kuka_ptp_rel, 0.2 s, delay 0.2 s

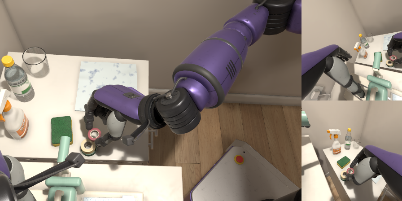R joints 85 -13 -92 86 30 -83 121, 681 375 97, 9 43 -90, 98 -19 1, 18, tips 26 52 218, 26 115 219, 11 79 109, -18 75 98, -39 74 89. L joints 31 58 12 121 60 -100 21, 669 626 274, 0 0 -100, -100 0 0, 168, tips 26 18 216, 37 -182 218, 7 -183 219, -22 -184 213, -49 -181 180. Torso joints 257. Camera 372 567 967, 27 -40 -87, -70 -70 10

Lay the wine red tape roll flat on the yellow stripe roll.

R: GRIP(3.7)
R: SET_thumb({thumb_x -1.3, thumb_y -7.1, thumb_z 2.0})
R: SET_index({index_x -0.6, index_y 7.9, index_z 1.9})
